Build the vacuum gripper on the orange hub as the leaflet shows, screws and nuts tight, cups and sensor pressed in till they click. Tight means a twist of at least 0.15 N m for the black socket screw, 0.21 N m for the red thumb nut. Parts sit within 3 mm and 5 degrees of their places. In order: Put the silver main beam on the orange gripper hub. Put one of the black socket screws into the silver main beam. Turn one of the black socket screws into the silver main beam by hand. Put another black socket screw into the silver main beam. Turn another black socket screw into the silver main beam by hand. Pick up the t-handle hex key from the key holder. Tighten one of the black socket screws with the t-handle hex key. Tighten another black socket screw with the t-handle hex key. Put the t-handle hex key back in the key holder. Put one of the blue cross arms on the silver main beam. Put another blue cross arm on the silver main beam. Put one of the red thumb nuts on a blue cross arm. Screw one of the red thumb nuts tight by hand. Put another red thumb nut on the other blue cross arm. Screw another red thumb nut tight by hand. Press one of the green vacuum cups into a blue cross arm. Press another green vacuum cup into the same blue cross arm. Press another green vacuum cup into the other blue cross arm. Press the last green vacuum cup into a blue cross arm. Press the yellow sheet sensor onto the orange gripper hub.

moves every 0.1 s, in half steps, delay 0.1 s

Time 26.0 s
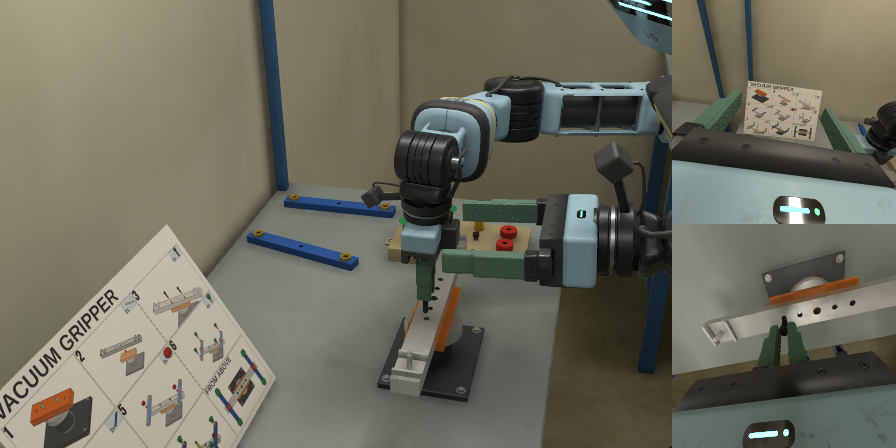C529 R525667495501600501532499595011e567621558 L524598419405507529530510595110e615636351

R506500496503500514500
R506502496503500516500
R504506498503500510500
R502508500
R500510500
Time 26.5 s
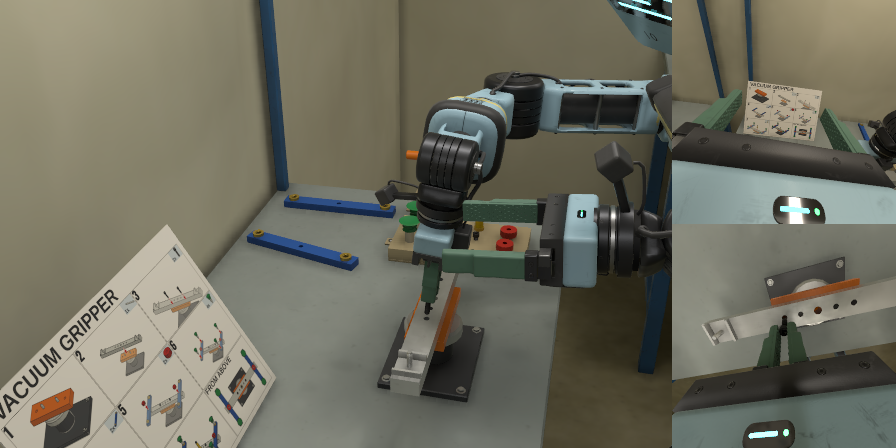C529 R527668495491599504532499595011e567620560 L524598419405507529530510595110e616636351

R500512500
R500510500
R500510500
R500510500
R500510500
